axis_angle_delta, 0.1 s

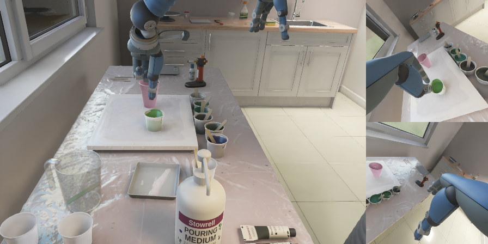R 737 129 390, 0 0 -100, 100 0 0, 154, tips 26 -17 196, 37 167 199, 7 168 200, -22 168 194. L 737 656 204, 0 2 -100, -94 35 1, 0, tips 27 -58 198, 29 -92 200, 11 -70 119, -18 -64 106. Camera -200 1051 595, 78 -44 -45, -48 -88 3

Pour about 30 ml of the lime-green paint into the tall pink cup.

right position: 0.0 0.0 0.0; rotation: -0.03 0.97 0.26 0.1
left position: 1.5 -2.1 -3.4; rotation: -0.88 -0.18 0.44 1.5; thumb: 0.0 0.0 0.0; index: 0.0 -0.1 0.0; middle: 0.0 0.0 -0.1; ring: 0.0 0.0 0.0
